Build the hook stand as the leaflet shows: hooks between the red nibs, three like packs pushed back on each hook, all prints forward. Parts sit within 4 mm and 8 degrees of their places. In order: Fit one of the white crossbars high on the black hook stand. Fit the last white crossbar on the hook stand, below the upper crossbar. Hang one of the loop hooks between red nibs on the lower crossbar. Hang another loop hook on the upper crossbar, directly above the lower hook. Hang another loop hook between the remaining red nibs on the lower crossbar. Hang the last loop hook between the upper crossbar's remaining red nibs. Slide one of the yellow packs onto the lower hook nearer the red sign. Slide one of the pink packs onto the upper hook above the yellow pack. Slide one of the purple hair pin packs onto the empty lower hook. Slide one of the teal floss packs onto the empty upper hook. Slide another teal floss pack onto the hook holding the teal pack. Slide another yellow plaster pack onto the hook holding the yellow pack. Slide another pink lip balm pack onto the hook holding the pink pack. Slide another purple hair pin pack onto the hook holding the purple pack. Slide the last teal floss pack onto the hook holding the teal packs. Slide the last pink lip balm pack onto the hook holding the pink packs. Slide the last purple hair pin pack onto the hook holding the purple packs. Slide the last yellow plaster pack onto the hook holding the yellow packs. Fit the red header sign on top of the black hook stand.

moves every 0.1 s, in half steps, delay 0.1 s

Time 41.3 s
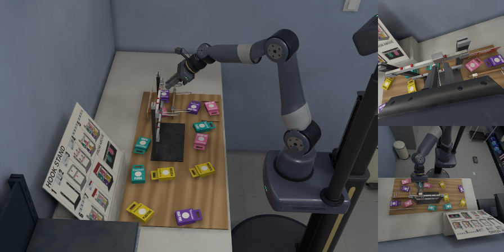C541 R481753603430572502503500600018e582673555

R493504502500502503500
R494506500
R499508499
R499508499
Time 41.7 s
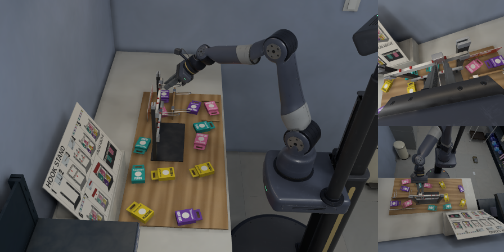C541 R479754603429570503504500600018e581674555

R501510499
R503510500
R503510500
R501510499
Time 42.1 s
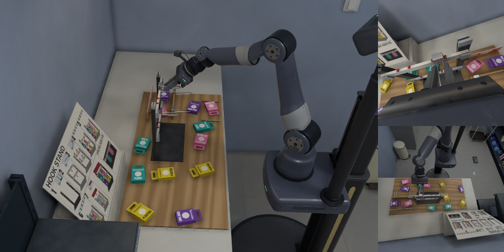C541 R479756603429570503504500600018e581674556

R501510499
R501510501
R501508501500500500512
hold
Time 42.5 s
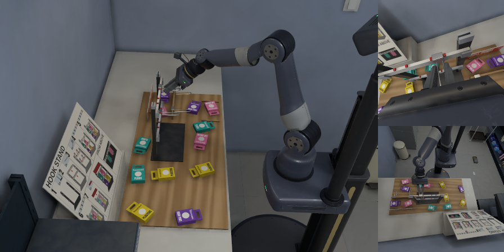C541 R479758603429570503504500600018e580675557

hold
hold
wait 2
R507492498
R516484498
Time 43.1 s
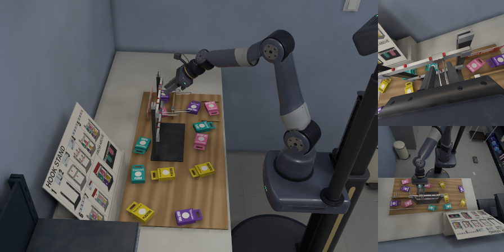C541 R479759603429570503504500600030e580675557

R531472502500500503500
R544464512500500503503
R553476548500500503500
R554502588502500504500
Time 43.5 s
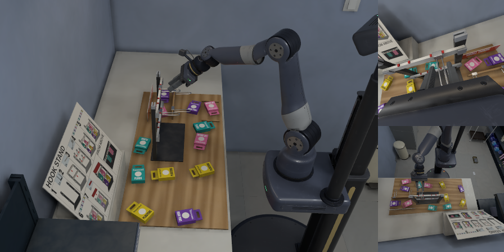C541 R485753604428569503504500600031e585672554

R542528609500500506500
R527544611499500507500
R515556611500500508500
R510562609502500510500
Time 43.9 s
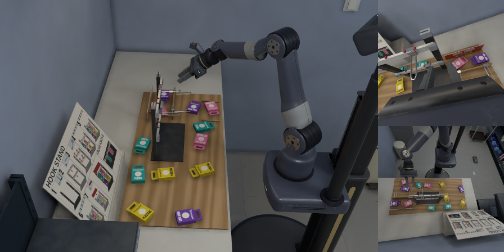C541 R494758625425566502504501600033e584677567

R505568605502500510500
R504570600500500508500
R501574598500500508500
R497580593500500508500
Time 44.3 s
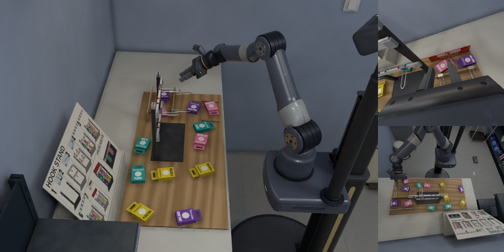C541 R495773649421561502503501600033e579691586

R493588585502500507500
R493592579502502507500
R494586561
R498580542502500504500
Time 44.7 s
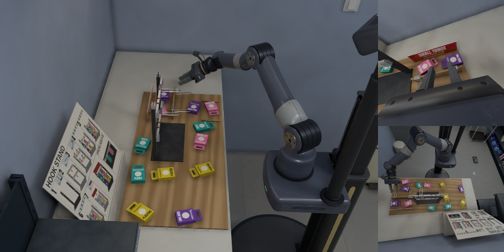C541 R494792668417556502503501600033e576714603

R498556520
R499536507
R499514501
hold
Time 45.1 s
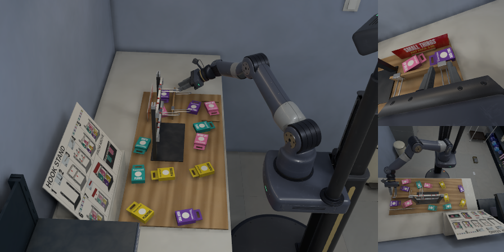C541 R494806674416555502502501600033e575728609

hold
hold
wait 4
R500496497
hold
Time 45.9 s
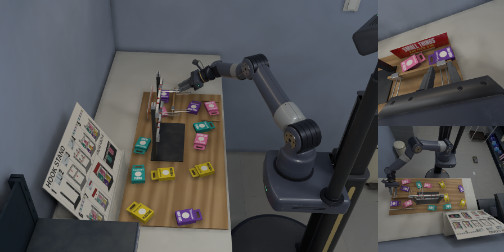C541 R494806674416555502503501600033e575728609

hold
hold
R503512497501502499500
R503526497
R501532499
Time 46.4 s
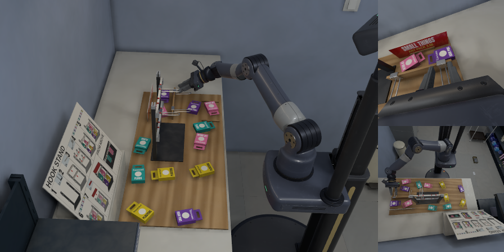C541 R494808674417555503503500600033e574728609

R500530500
R501522499
R501512499500500500500
hold
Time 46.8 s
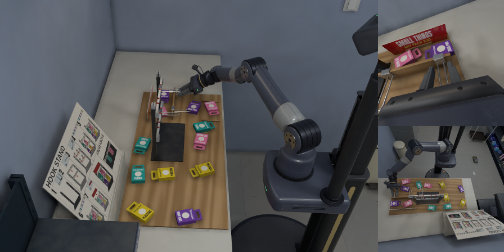C541 R494814674417556503503500600033e574733610

hold
R500498497500500500467
hold
hold
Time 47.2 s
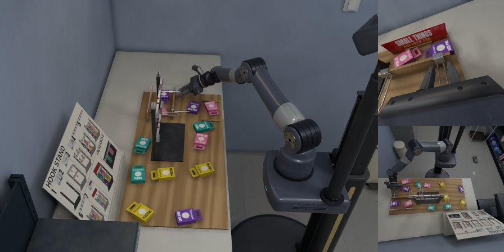C541 R494815674417556503503500600027e574733610

R501498499
hold
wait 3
R501492499
R501486499
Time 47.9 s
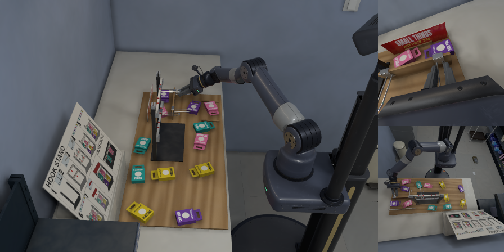C541 R494815674417556503503500600018e574734610

R501476499
R501468496
R502452486
R502438469
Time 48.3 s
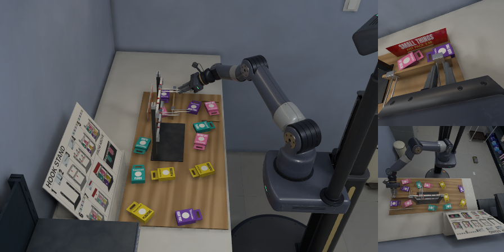C541 R494809674417556503503500600018e574730609

R500432434
R500436398
R500446381500500497500
R500454376
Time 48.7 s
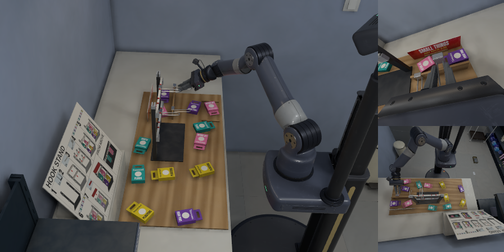C541 R494795658417556503504500600018e575711601

R497462370
R497468370
R494472370499498499500
R493474369
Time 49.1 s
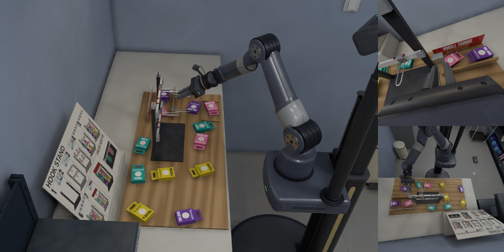C541 R493788630418557503504500600018e575692585

R490480369
R486482370
R481486372
R476490372500500497500
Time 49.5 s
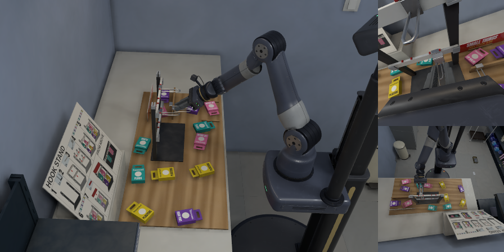C541 R490783601418557503504500600018e575682568

R469498388
R463504409
R465510444
R473510474
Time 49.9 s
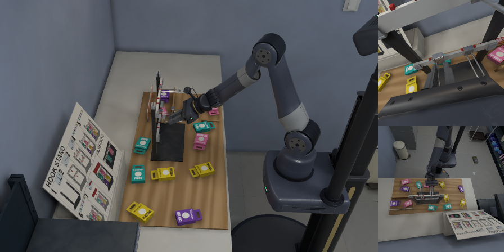C541 R482784578419559503504499600018e571678554

R486506492
hold
hold
hold
hold
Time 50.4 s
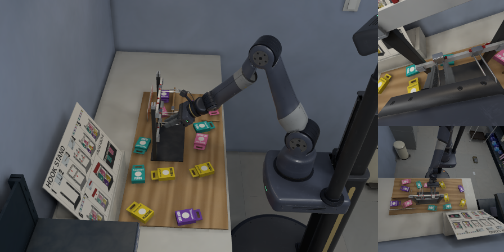C541 R481785577419558503504500600018e569679554

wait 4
R500498503
R502500504
hold
hold
R501498499
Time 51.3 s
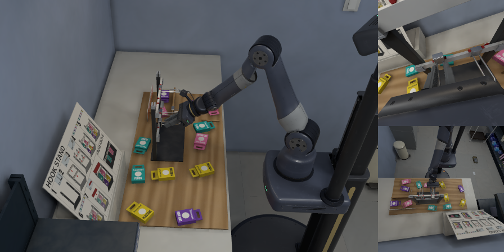C541 R481785578419558503504500600018e569679554

hold
R497500497500498506500
R493502499500498511500
R493506502500500508500
R496508502
R499508499
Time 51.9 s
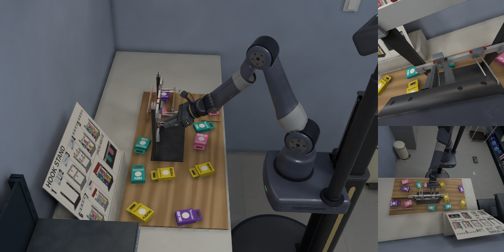C541 R479786578416554503503500600018e567681556

R500508500
R500510500
R501510501
R503510500
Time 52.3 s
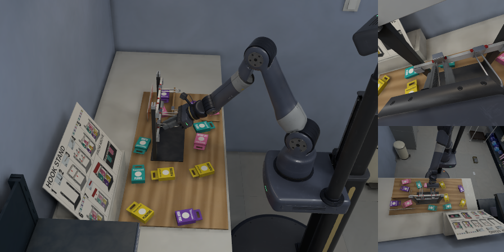C541 R479788577416554503503500600018e565683557

R501510499
R501510499
R501508501500500500512
R501506501
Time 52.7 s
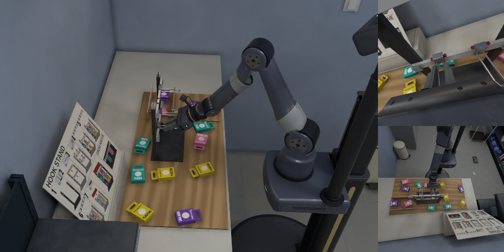C541 R479790577416554503503500600018e564684557

hold
hold
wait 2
R508494500
R518486498
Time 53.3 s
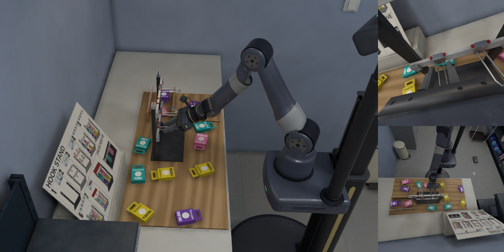C541 R479791578416554503503500600030e563684558

R537474502
R551466513499500499503
R555466552498500496500
R552472594500500492500
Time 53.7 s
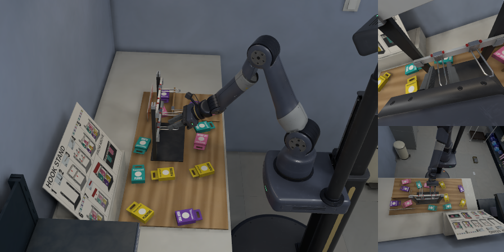C541 R486786579416554502503500600032e570680557

R538490617500500489500
R524506623500500489500
R511520624501500487500
R504532623500500486500
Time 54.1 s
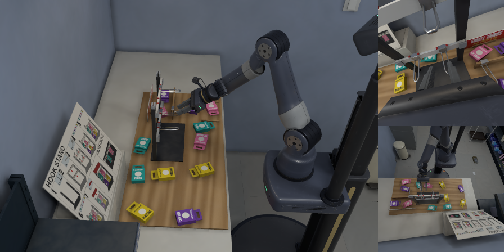C541 R494784605421561502503501600033e577682570

R498546617498500487500
R494560610500502489500
R493568585501502493500
R494568558501500496500
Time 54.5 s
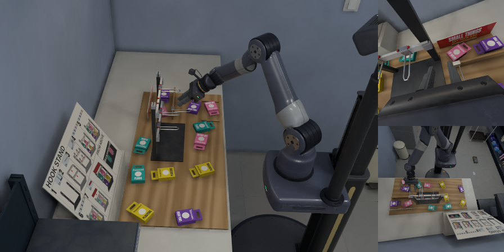C541 R494794628426567501503501600033e573692582

R495556531
R497536511
R500516503
hold
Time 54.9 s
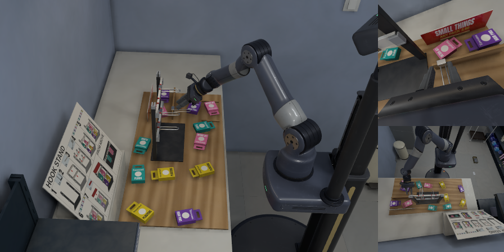C541 R493806637428569501503501600033e569702590

hold
hold
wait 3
R501498496
hold
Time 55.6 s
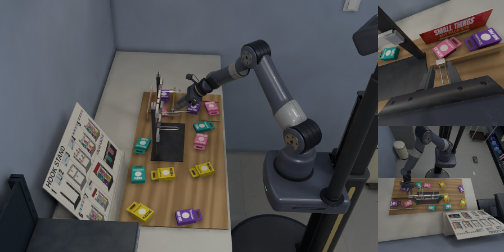C541 R493806637428569502503501600033e569702590

hold
hold
R501512499501500499500
R500526500
R500532500
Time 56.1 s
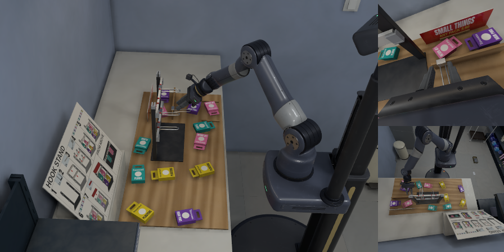C541 R493807637428569502503500600033e569703591

R501530501
R503522500
R501512499
hold
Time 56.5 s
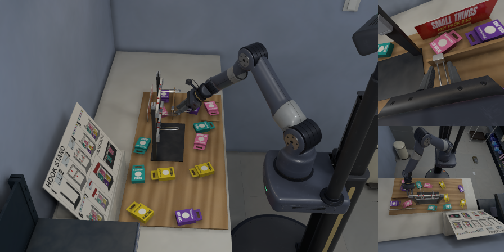C541 R493814637428569502503500600033e567707593

hold
R501498499500500500466
hold
hold
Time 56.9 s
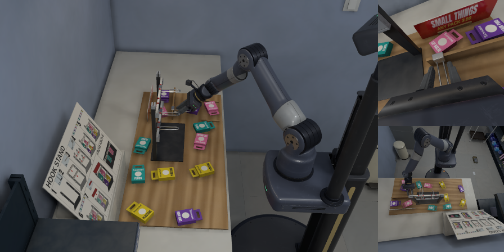C541 R493815637428569502503500600029e567707593

R500500500
hold
hold
R501494499
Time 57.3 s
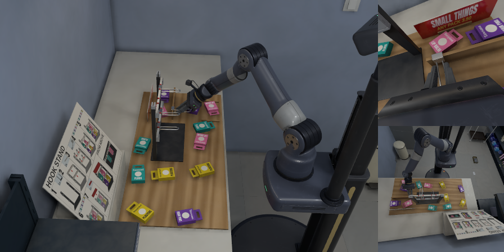C541 R493815637428569502503500600018e567708593

R501488499
R501476499
R501468499
R507450498
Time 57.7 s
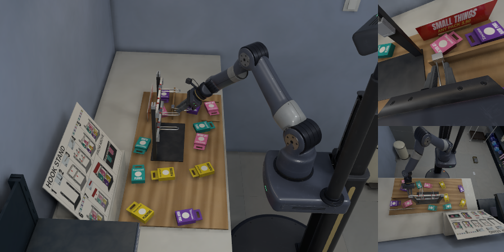C541 R493811637428569502503500600018e568705592

R514434488
R514426453
R511424413
R506428392
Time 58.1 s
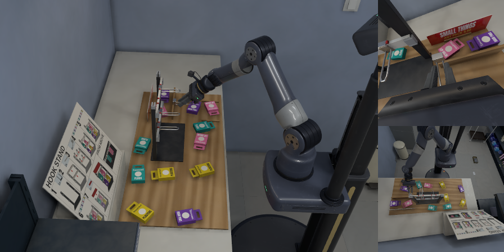C541 R495797630428569502503500600018e572696586

R503434384
R502430388500498497500
R503420392
R501410401498500496500
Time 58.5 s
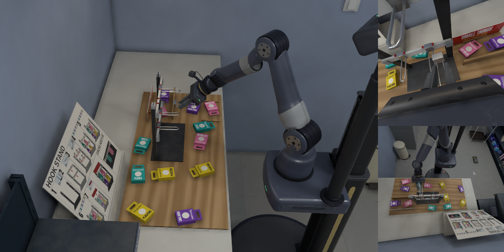C541 R496782606429570502503499600018e578680567

R496406408
R485404414
R473406421
R450424436
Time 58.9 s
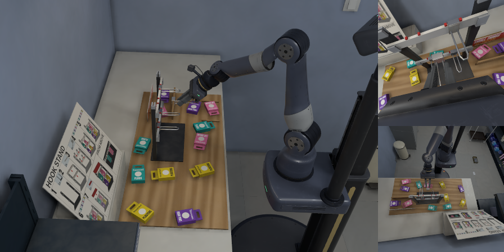C541 R493761586430571503503500600018e589669548

R437450453
R444478474
R463492490
R483498498
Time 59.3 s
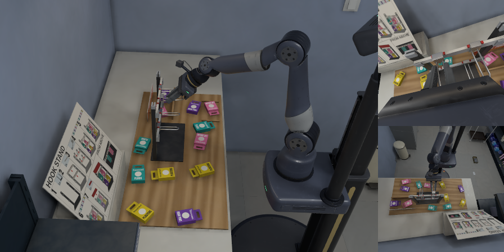C541 R482753578430572502503500600018e589669543

hold
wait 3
R500498500
hold
hold
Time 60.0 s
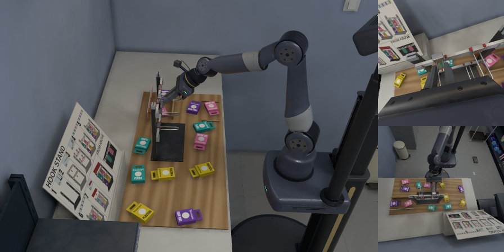C541 R480753578430571502503500600018e588669543

hold
hold
R501500501
hold
R503500503
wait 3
R499500499500500503500
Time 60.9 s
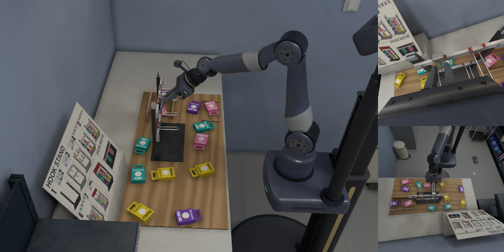C541 R480753578430571502503500600018e588669544

R493502499500500508500
R493504499500500508500
R496506502
R497508500
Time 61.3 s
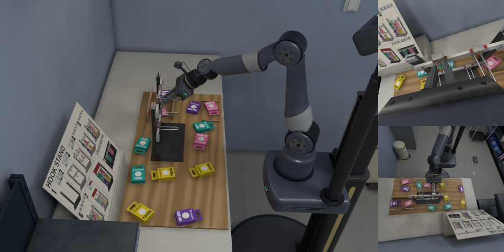C541 R479753578427568502503500600018e587669544

R500508500
R500510500
R501510501
R501510501
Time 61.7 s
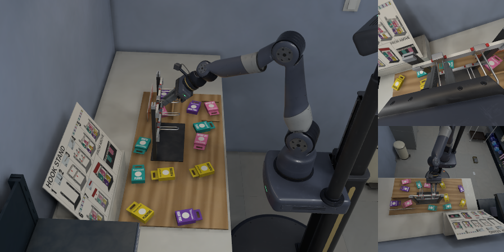C541 R479756578427568502503500600018e585670545

R501510499
R501510499
R500510500
R501508501500500500512
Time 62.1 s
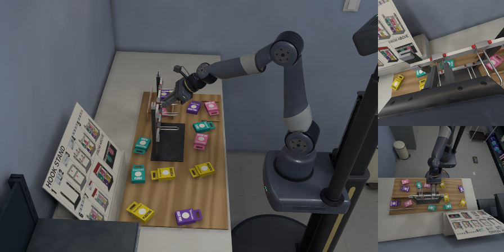C541 R479758578427568502503500600018e585670545

hold
hold
hold
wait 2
R507492498
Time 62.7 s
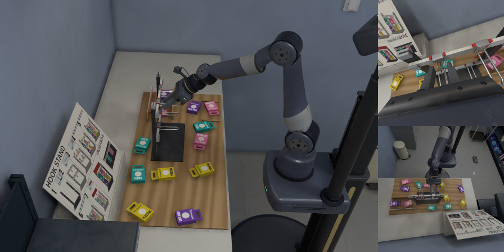C541 R479759578427568502503500600030e584671545

R516484498
R531472499
R548466496500500500539
R575482483503498494500
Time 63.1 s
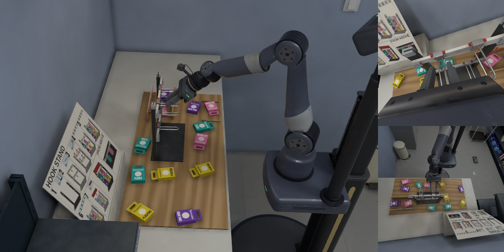C541 R485754577427568502503500600036e591668543

R595510467502494486500
R592550453505488474500
R575586444506484464500
R562606441506482459500
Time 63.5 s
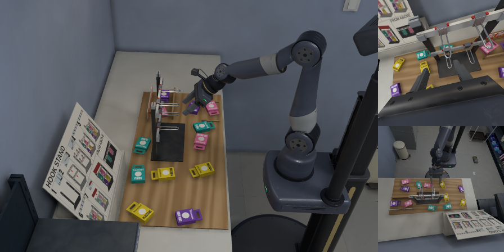C541 R502760569437577500497497600068e600666538

R554610441506480456500
R551608441506478453500
R548606441507478452500
R547608442507480455500
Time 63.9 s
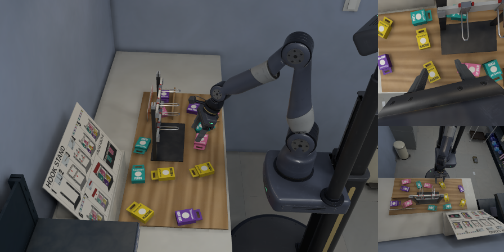C541 R514784556466594497480496598069e592667539

R543608444506482459500
R533598454505484466500
R523582467505488474500
R515560481502492483500
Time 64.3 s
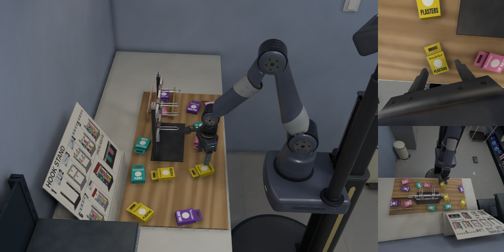C541 R522806545494600500466498594069e572675539

R507536493500496492500
R504516498
R503504500500500500500
hold
